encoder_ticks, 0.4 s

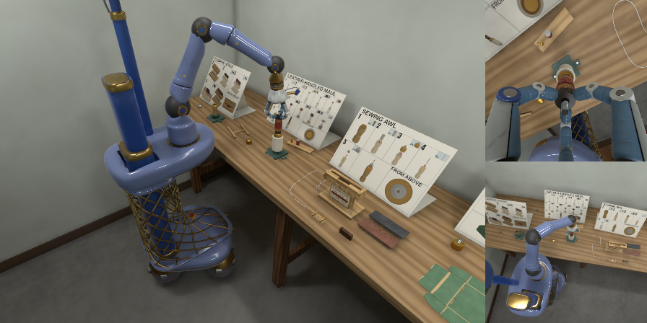R joints 2 22 -36 104 17 53 106, 454 -239 1009, 9 -5 -99, -88 -48 -6, 25, tips 0 -22 131, 18 9 132, -17 9 132. Torso joints 534. Base. Camera -375 -1141 1659, 45 66 -60, 82 -58 -3
2070,2298,1634,3231,2239,2651,3258,25,0,-22,131,18,9,132,-17,9,132,534,0,0,2048

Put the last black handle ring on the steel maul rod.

2069,2297,1634,3230,2238,2653,3258,32,0,-26,132,21,11,132,-20,11,132,534,0,0,2048
